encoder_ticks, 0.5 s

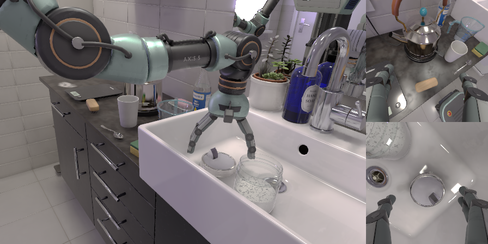R joints 35 17 57 15 -94 -143, 581 -382 840, -1 2 -100, -70 72 2, 126, tips 0 -73 146, 12 71 147, -12 71 147. L joints -1 27 108 49 -69 65, 526 252 914, 51 -42 -75, -55 -83 8, 126, tips 0 75 145, 12 -74 147, -12 -74 147. Torso joints 772. Camera 138 -742 1156, 60 69 -41, 77 -63 7
2444,2239,2702,2217,978,421,126,0,-73,146,12,71,147,-12,71,147,2034,2352,3282,2603,1258,2791,126,0,75,145,12,-74,147,-12,-74,147,772

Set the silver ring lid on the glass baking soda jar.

2445,2229,2641,2208,1037,411,113,0,-66,146,12,63,147,-12,63,147,2034,2352,3282,2603,1258,2791,126,0,75,145,12,-74,147,-12,-74,147,772
